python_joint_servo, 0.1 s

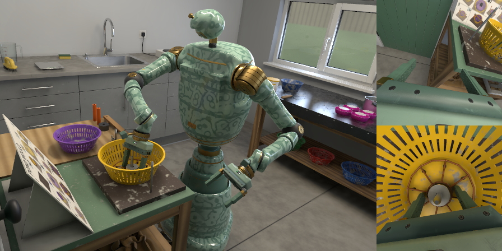R joints 81 -2 -97 69 -145 81 40, 542 79 41, 33 9 -94, 26 -97 0, 74. L joints -36 28 23 123 -126 32 -31, 365 388 33, 86 -18 -48, -13 -98 13, 110. Torso joints 316. Base. Camera 1075 932 677, -64 -66 -40, -74 66 9
right.servo_j([1.414, -0.038, -1.691, 1.202, -2.534, 1.416, 0.705])
right.gripper.move(0.074)
left.servo_j([-0.621, 0.481, 0.401, 2.139, -2.191, 0.565, -0.540])
left.gripper.move(0.110)
torso.move(0.316)
base.move(0.000, 0.000, 0.000)

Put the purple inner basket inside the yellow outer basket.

right.servo_j([1.458, -0.018, -1.684, 1.265, -2.523, 1.462, 0.713])
